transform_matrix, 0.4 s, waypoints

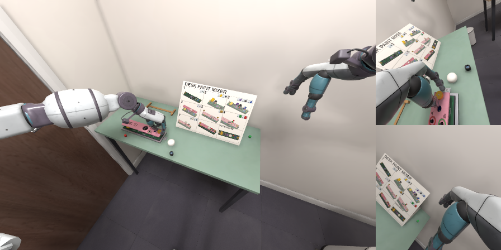R 616 -319 369, 0 0 -100, 100 0 0, 119, tips 21 -14 152, 30 130 154, 6 130 155. L 641 260 67, 2 1 -100, -31 95 0, 0, tips 5 -44 153, 40 -73 154, 9 -56 87. Base. Head 9 48. Camera 193 12 645, 66 11 -74, 16 -99 0
right matrix: 0.000 1.000 -0.001 0.616 1.000 0.000 -0.003 -0.319 -0.003 -0.001 -1.000 0.369; gripper: 0.119; thumb: 0.021 -0.014 0.152; index: 0.030 0.130 0.154; middle: 0.006 0.130 0.155
left matrix: -0.949 -0.315 0.024 0.641 -0.315 0.949 0.011 0.260 -0.026 0.002 -1.000 0.067; gripper: 0.000; thumb: 0.005 -0.044 0.153; index: 0.040 -0.073 0.154; middle: 0.009 -0.056 0.087
base: 0.000 0.000 0.000
head: 0.158 0.832

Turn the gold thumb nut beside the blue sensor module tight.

left matrix: -0.949 -0.315 0.024 0.641 -0.314 0.949 0.010 0.260 -0.026 0.002 -1.000 0.067; gripper: 0.011; thumb: 0.024 -0.038 0.153; index: 0.023 -0.078 0.154
head: 0.156 0.833
